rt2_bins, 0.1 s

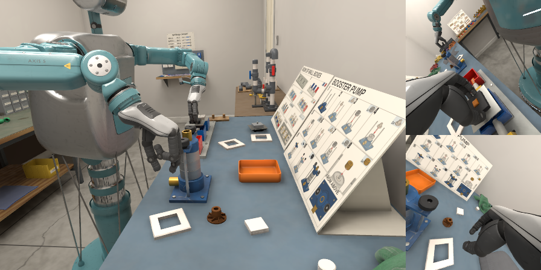R 422 -472 154, 0 1 -100, 97 -25 0, 10, tips 15 29 124, 16 64 125, 6 43 74. L 391 100 101, -1 1 -100, 1 100 1, 40, tips 14 -19 124, 21 -73 125, 4 -74 125. Base. Camera 580 -957 382, -14 94 -31, 99 13 -7

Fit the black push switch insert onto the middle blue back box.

0 128 128 128 128 128 128 228 128 128 128 128 128 128 128 128 128 128 128 126 128 128 128 189 128 128 128 128 128 128 128 128 128 128 128 128
